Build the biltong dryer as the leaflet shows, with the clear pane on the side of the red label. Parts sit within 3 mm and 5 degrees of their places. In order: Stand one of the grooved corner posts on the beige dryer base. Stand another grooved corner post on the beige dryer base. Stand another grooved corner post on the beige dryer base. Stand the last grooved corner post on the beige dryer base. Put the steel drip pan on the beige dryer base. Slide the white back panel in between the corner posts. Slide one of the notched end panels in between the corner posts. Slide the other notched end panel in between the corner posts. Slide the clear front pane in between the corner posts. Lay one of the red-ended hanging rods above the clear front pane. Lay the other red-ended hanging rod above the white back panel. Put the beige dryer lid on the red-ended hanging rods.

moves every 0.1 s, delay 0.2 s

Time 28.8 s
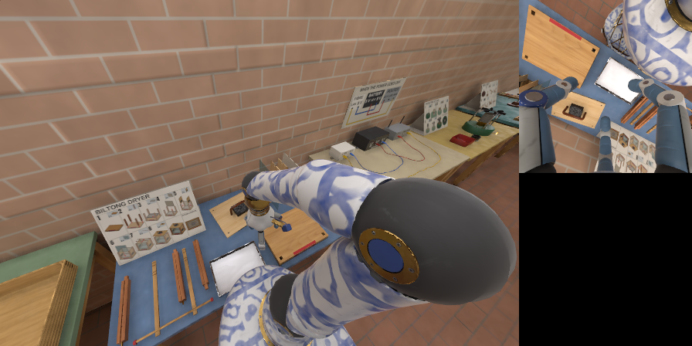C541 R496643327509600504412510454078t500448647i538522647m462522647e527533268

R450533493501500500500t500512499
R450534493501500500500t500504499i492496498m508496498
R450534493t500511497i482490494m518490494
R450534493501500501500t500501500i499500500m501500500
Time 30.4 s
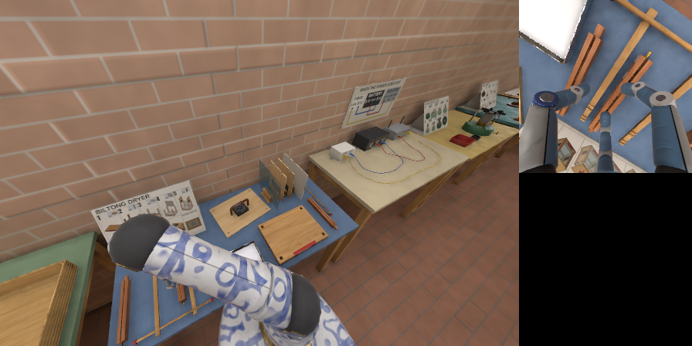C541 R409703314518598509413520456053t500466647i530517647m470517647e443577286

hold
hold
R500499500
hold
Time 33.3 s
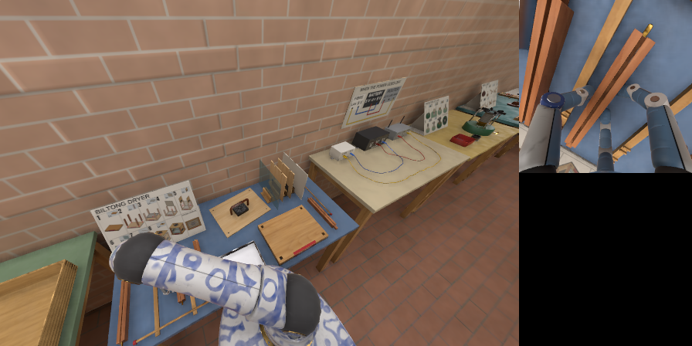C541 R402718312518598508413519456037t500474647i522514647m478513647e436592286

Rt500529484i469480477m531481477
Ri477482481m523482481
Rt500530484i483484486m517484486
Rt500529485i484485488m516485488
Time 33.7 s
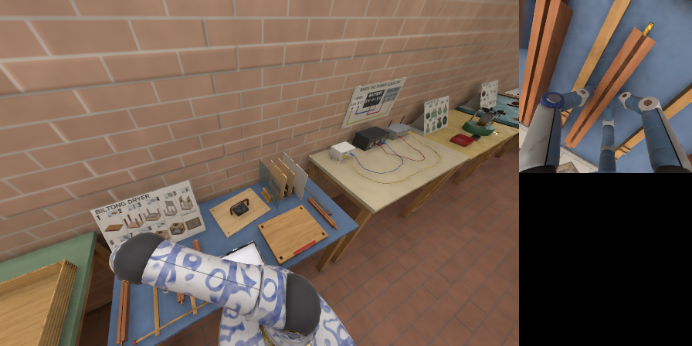C541 R402718312517598508413519456016t500475646i506510639m494509639e436592286

Ri485485488
Rt500527486i486485488m515485488
Rt500526487i487485489m514486489
R500498500t500525489i488486491m512486491
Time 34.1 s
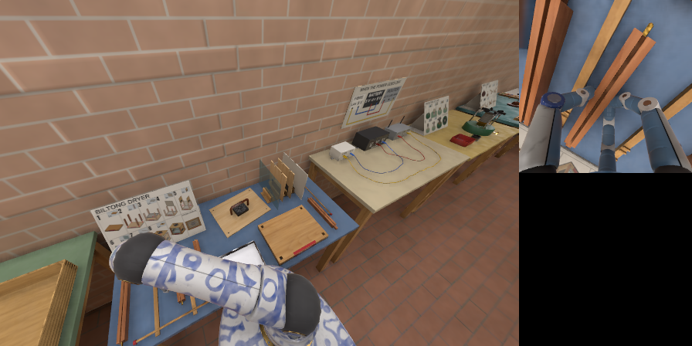C541 R402718312517598508413519455016t500475646i506510640m494510640e436592286

R501490500499500502500t500524489i489487491m511487491
R501482500498500503500i489487491
R502476501498500503500t500523490i491488492m510488492
R501474501498500503500t500521490i492488493m509488493
R501471500498500503500t500521491i492489494m508489494
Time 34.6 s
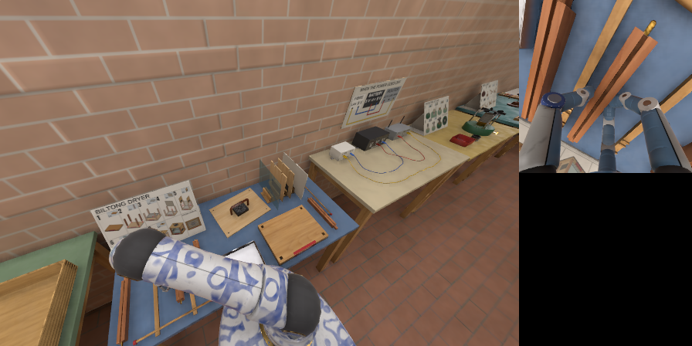C541 R402714312515599507412516455017t500475646i506510641m494510641e438587287

R501469500499501502500t500520491i493489494m507489494
R500472500i494489495
R500478500t500519492i494490495m507490494
R500487500m506490494
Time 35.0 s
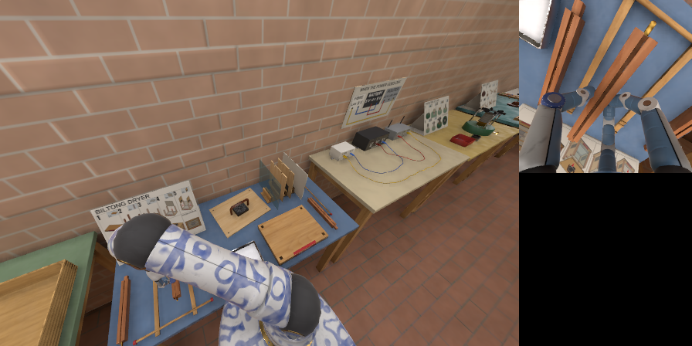C541 R403701312510599505411511455017t500475647i506510641m493510641e444576288

Rt500518492i495490495m506490495
hold
hold
hold
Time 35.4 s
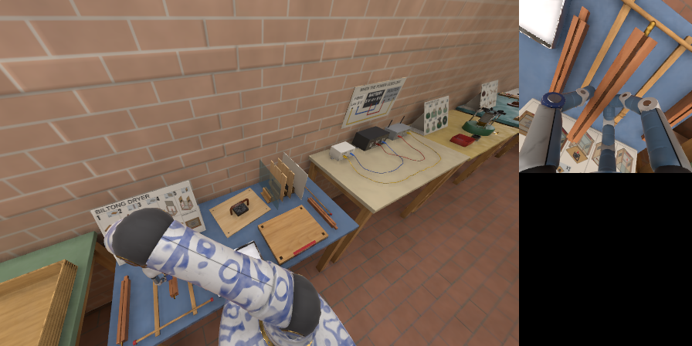C541 R402695312510599505411511455017t500474647i506510641m493510641e446572287

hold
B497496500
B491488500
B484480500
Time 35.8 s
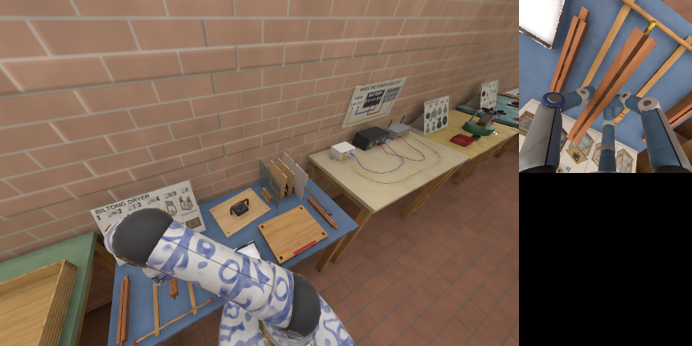C541 R402695312510599505411512455018t500474647i506511641m493510641e446572287

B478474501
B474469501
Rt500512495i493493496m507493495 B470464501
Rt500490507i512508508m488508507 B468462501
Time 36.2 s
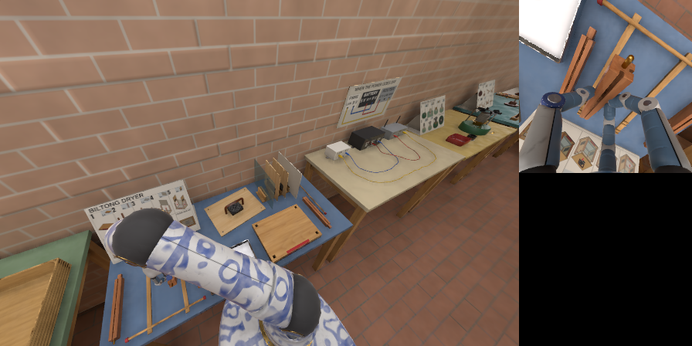C541 R402695312510599505411512455008t500482644i506507640m494507641e446572287

Rm488508507 B467461501
B513516500
hold
Rt500499500i501501500
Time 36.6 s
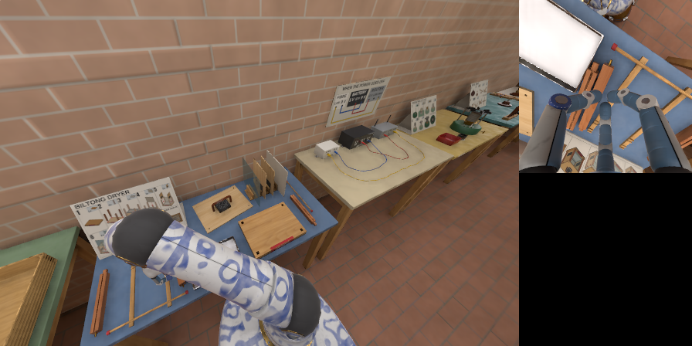C541 R402695312510599505411512455016t500483646i513507645m487508645e446572287

hold
hold
hold
hold
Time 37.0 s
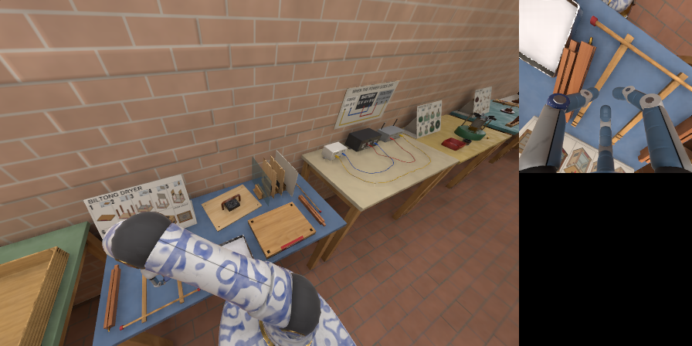C540 R405697315513599506412514455025t500480647i518510647m482510646e452573292

hold
hold
hold
R498503507 B504503498
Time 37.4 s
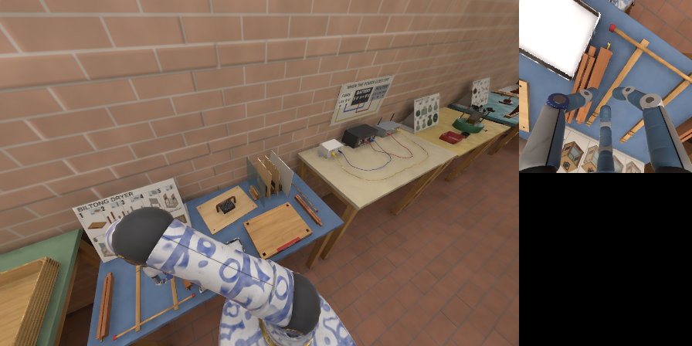C541 R402694313510599505411511455025t500480647i518510646m482510646e444572289

hold
hold
hold
hold
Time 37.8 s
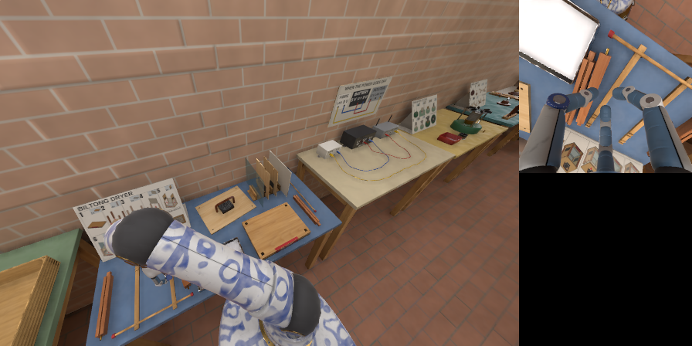C541 R402695312510599505411511455025t500480647i518510646m482510646e445572288

R507502499504499502500t500494500i505503500m495503500
R512505500508499503500t500489500i510505500m490505500
R517508500512499504500t500487500i512507500m489506500
R521510500514499505500
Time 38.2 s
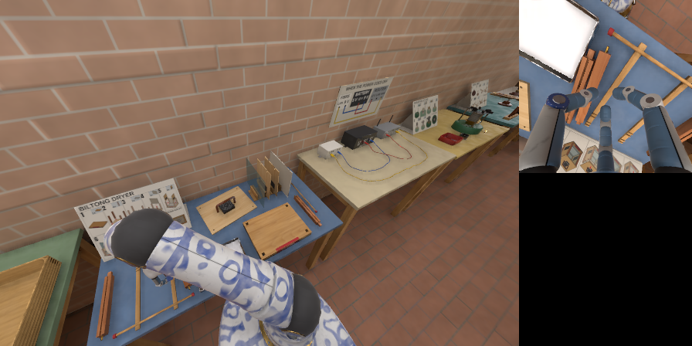C541 R404696312509599507411512455027t500478647i518511646m481511646e446571286

R523510499515499505500
R523510500516498505500
R523510500517498505500m499501500
R522510500516499504500
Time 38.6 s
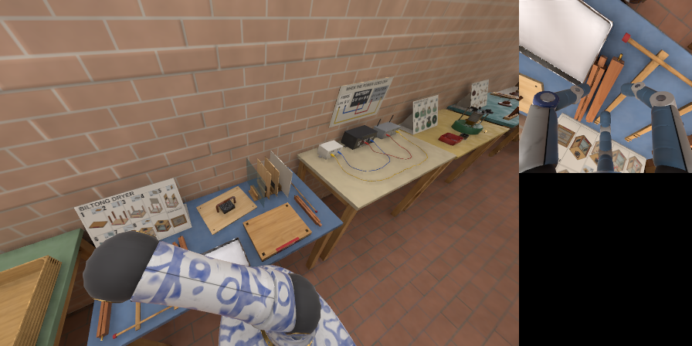C541 R412700313503596527411514457052t500466647i530517646m471517647e445570272

R517508500513499504500
R512505501510499503500
R506502501
R502501500502500500500
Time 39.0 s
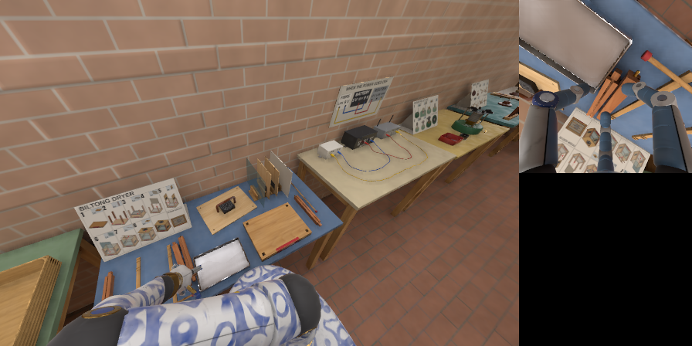C541 R421704313495588547411518458054t500465647i530518646m470517647e444579248

hold
hold
hold
hold
